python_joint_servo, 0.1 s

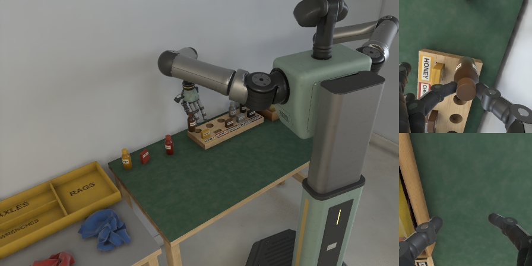R joints 106 61 -116 118 -76 1 -47, 447 -318 149, 0 0 -100, -97 -22 0, 61, tips 0 -40 145, 23 101 131, 0 39 147, -23 103 129. L joints 107 46 -120 92 -72 10 -25, 562 328 158, 0 0 -100, 94 35 0, 20, tips 0 21 144, 23 -78 145, 0 -17 146, -23 -78 145. Torso joints 774. Base. Camera -880 807 1083, 78 -28 -57, -37 -93 -6
right.servo_j([1.846, 1.058, -2.019, 2.064, -1.323, 0.017, -0.817])
right.gripper.move(0.061)
right.move_thumb(0.000, -0.040, 0.145)
right.move_index(0.023, 0.101, 0.131)
right.move_middle(0.000, 0.039, 0.147)
right.move_ring(-0.023, 0.103, 0.129)
left.servo_j([1.866, 0.811, -2.097, 1.608, -1.252, 0.182, -0.444])
left.gripper.move(0.020)
left.move_thumb(0.000, 0.021, 0.144)
left.move_index(0.023, -0.078, 0.145)
left.move_middle(0.000, -0.017, 0.146)
left.move_ring(-0.023, -0.078, 0.145)
torso.move(0.774)
base.move(0.000, 0.000, 0.000)

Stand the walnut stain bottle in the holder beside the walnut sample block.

right.gripper.move(0.062)
right.move_index(0.023, 0.104, 0.128)
right.move_middle(0.000, 0.040, 0.147)
left.servo_j([1.842, 0.718, -2.069, 1.579, -1.251, 0.192, -0.401])
left.gripper.move(0.005)
left.move_thumb(0.000, 0.006, 0.139)
left.move_middle(0.000, 0.005, 0.136)
